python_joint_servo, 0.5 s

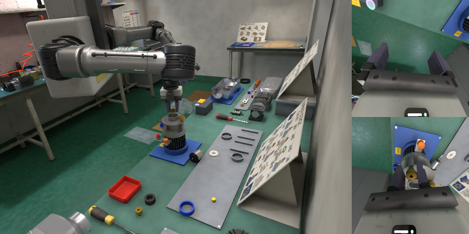R joints 88 11 -111 114 79 -71 22, 363 27 193, 0 0 -100, 99 -13 0, 29. L joints 90 57 -108 126 79 -75 48, 400 250 232, 0 0 -100, -38 -92 0, 94. Torso joints 453. Base. Camera 430 -943 637, -5 89 -45, 100 2 -8
right.servo_j([1.529, 0.191, -1.940, 1.981, 1.378, -1.244, 0.390])
right.gripper.move(0.029)
left.servo_j([1.571, 1.004, -1.893, 2.205, 1.378, -1.316, 0.832])
left.gripper.move(0.094)
torso.move(0.453)
base.move(0.000, 0.000, 0.000)

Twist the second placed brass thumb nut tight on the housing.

right.servo_j([1.529, 0.161, -1.941, 1.953, 1.388, -1.239, 0.241])
right.gripper.move(0.026)
left.servo_j([1.571, 1.004, -1.893, 2.205, 1.378, -1.316, 0.831])
